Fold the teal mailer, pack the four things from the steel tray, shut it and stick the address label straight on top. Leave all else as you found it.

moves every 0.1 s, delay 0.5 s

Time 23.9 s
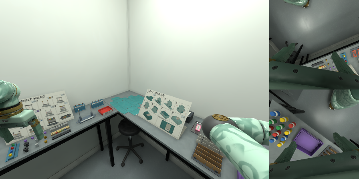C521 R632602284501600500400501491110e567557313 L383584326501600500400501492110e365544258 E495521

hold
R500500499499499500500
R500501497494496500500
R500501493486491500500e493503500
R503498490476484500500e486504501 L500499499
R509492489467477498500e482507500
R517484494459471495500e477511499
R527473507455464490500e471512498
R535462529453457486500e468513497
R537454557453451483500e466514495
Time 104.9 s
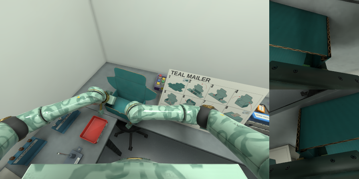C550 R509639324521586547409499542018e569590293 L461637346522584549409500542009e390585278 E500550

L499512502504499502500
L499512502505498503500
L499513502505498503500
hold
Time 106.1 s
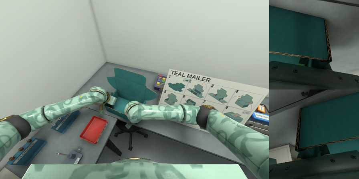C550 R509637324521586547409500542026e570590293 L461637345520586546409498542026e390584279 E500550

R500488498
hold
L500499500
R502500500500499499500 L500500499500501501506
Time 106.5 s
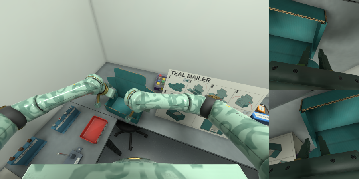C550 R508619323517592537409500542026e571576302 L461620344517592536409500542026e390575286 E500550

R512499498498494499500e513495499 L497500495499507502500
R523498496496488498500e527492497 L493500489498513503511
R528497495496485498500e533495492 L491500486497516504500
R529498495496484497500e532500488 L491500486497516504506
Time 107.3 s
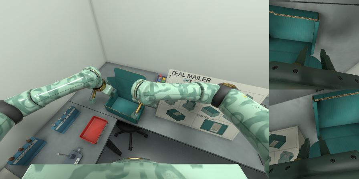C550 R516615322513594532404503528026e581569303 L458617341517594530417498555038e388572286 E500550

R529498495497484498500 L492500486498517502500
R529497495497484498500 L492500486498517502506
R528498495496484498500 L491500486498517502500
R528498495496484498500 L491500486498517501506
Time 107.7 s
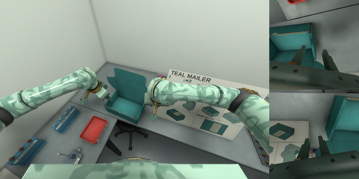C550 R529614319509595528400508503026e594570296 L454618334520596522435496576056e384570283 E500550

R529498495497484498500 L491500486498517501500
R529497495498484498500 L491500486499517501500
R529497495497483499500 L491500486499517501500
R526498495497484499500e521494474 L492500486498517500500
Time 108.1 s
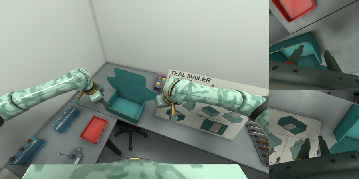C550 R540613318505597526402510482026e607569287 L451618329521597515453496588062e380568280 E500550

R517499497499490499500 L491500486498517499500
L491500486499517499503
L491499487499517499500
L491499487499517499500
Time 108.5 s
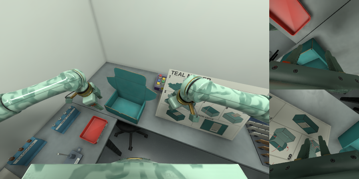C550 R552612316501597522409511459026e618566276 L447618323523597508477497597068e376566276 E500550

L491500486499517499500
L492500486499515499500
L495500491500510499500
hold
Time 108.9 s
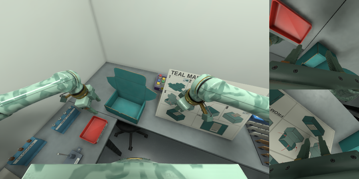C550 R556612315500598521414511451026e621565272 L444618318526597500502499600071e373565273 E500550

hold
hold
hold
hold
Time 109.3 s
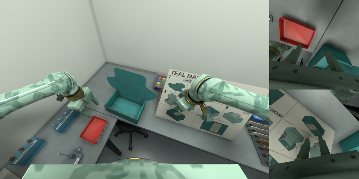C550 R556612315500598521413511451026e621565272 L441618313527596494522500598071e371564269 E500550

R500499499
R500499499499500500500
hold
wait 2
B498498500
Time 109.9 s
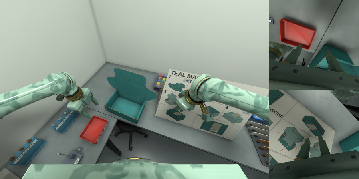C550 R556612315500598521413511451026e621565272 L441618313527596494523500597071e371564269 E500550

B495493499
R501500499 B492488498
B489483498
B485479497
B482474497
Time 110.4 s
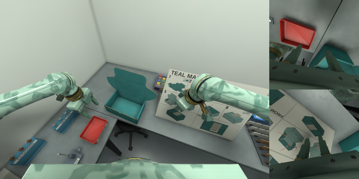C550 R556612315500598520413510451026e621565272 L441618313527596494523500597071e371564269 E500550

L500499499 B479470496
B476467496
B474464495
B473461495
